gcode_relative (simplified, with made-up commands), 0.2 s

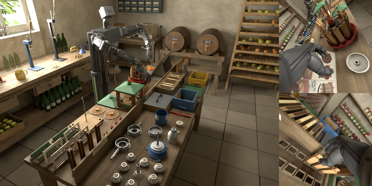R 651 -263 163, 0 0 -100, 100 1 0, 28, tips 13 19 104, 20 59 106, 5 60 105, -9 34 55, -18 33 50. L 431 243 179, 0 0 -100, -48 88 0, 47, tips 12 -9 105, 20 -68 105, 5 -69 106, -8 -34 56, -18 -33 50. Base. Camera 1334 -1715 907, -41 78 -47, 89 46 -2

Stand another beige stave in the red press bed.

T1 G91 G1 X-0.4 Y-0.9 Z0.3 A0.0 B0.0 C0.0 S27.8
T2 G91 G1 X0.0 Y0.0 Z0.0 A0.0 B0.0 C0.0 S47.3
